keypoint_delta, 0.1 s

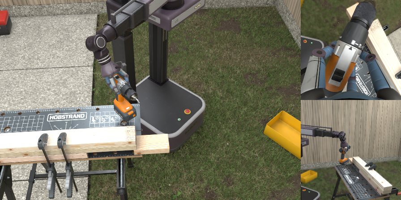R -158 1135 1131, 38 87 -31, -80 14 -58, 29, tips 0 -44 152, 5 12 148, -7 9 146. Camera 2145, -1 73 68, 100 1 0

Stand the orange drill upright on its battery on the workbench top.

R507504485476513512503506525t500517497i495481493m506485494
